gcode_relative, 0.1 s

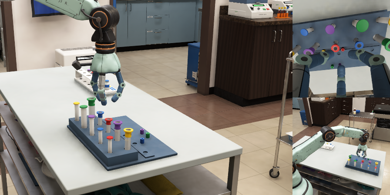R 483 -454 143, 1 0 -100, 61 79 0, 34, tips 0 -25 146, 21 12 146, -22 13 147. Base. Camera 5 -1573 540, 46 83 -31, 88 -48 2

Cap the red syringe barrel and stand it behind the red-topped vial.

G91 G1 X0.0 Y0.0 Z0.0 A0.0 B0.0 C0.0 S33.5
M100 (base) -0.4 -7.8 0.0
